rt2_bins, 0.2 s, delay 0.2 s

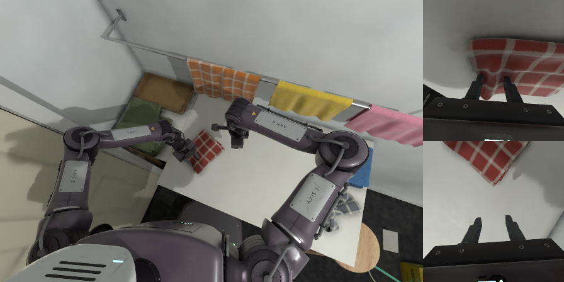R 468 -185 167, 0 0 -100, 100 0 0, 48. L 412 34 18, -29 -32 -90, 74 -68 0, 41. Base. Camera 192 -157 988, 32 10 -94, 4 -100 -9

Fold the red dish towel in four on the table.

0 128 128 128 128 128 128 144 128 127 128 128 128 128 204 128 128 128
